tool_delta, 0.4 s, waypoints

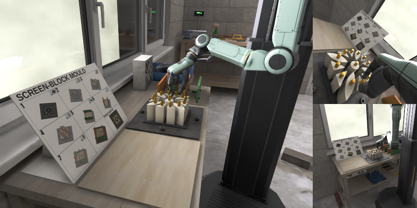R 107 347 979, -4 100 -1, -97 -4 -25, 9, tips 20 37 148, 21 76 150, 8 53 79, -13 50 71. Base. Camera 466, 1 40 92, 100 -2 0

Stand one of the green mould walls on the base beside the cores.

R500502451500500500502t499499500i500501500m500500508r500499508 B500500500
